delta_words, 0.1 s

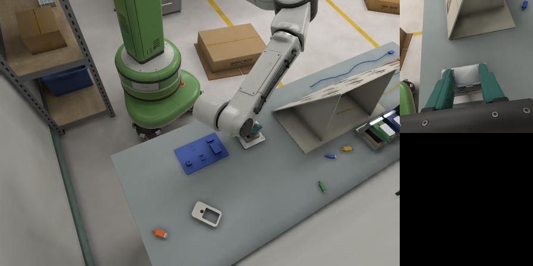R 204 607 415, 64 68 35, 47 0 -88, 41. Camera 1499, 6 85 52, 100 -7 0

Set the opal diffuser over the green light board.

R down 5 tipaway 0 close 5
